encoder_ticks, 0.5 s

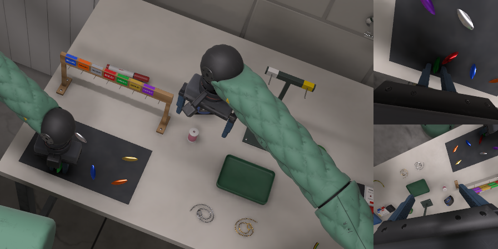R joints 124 48 -96 116 -62 97 -111, 619 -171 308, 0 0 -100, 0 100 0, 110. L joints 124 41 -126 143 -84 63 109, 465 130 12, 0 0 -100, 29 -96 0, 24. Torso joints 459. Camera -136 -308 1444, 53 12 -84, 45 -88 16
3454,2590,957,3362,1346,3156,780,110,3460,2520,609,3674,1092,2766,3284,24,459

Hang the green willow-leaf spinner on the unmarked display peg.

3454,2590,957,3362,1346,3156,780,110,3459,2520,610,3674,1093,2767,3284,15,459
